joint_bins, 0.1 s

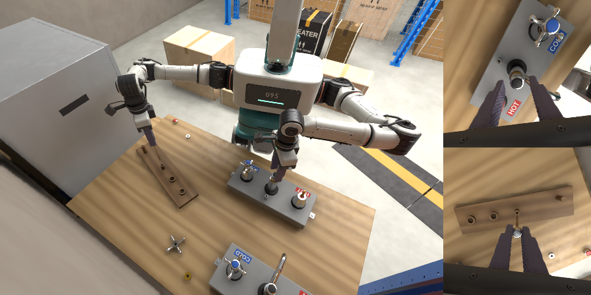R joints 109 76 -84 103 -79 113 -96, 385 -418 211, 0 0 -100, -81 -59 0, 17. L joints 104 27 -85 109 -74 96 -165, 380 71 167, -1 0 -100, -93 -37 0, 45. Torso joints 342. Base. Camera 859 17 870, -60 -19 -78, -27 96 -3

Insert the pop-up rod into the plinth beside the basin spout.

128 128 128 128 128 128 128 18 131 128 130 126 131 130 133 90 128 128 128 128
